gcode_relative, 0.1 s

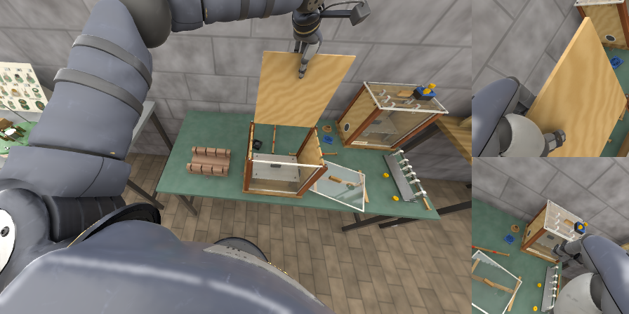R 497 -355 1382, 0 0 -100, 100 0 0, 96, tips 15 -12 123, 21 106 124, 4 106 125, -13 107 122, -28 104 102. L 660 7 1260, -3 1 -100, -96 27 3, 0, tips 19 -39 124, 16 -55 125, 4 -48 120, -12 -75 122, -28 -76 110. Base. Head 21 56. Camera 116 25 1528, 52 20 -83, 36 -93 0

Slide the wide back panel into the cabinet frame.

G4 P0
